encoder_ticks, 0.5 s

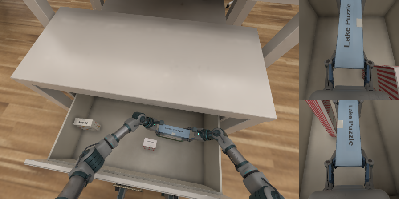R joints 78 41 -74 65 -62 52 -94, 604 -188 199, 3 71 -70, 100 -3 1, 54. L joints 71 10 -53 57 -101 58 -76, 612 -41 193, -3 -69 -72, -100 5 -1, 54. Torso joints 5. Base. Camera 406 8 1110, 41 7 -91, 17 -98 0
2935,2512,1208,2784,1343,2635,978,54,2854,2165,1449,2694,896,2712,1187,54,5,0,0,2048

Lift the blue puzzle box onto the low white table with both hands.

3044,2636,1173,3035,1316,2676,1140,51,2832,2302,1471,3072,812,2782,1505,52,5,0,0,2048
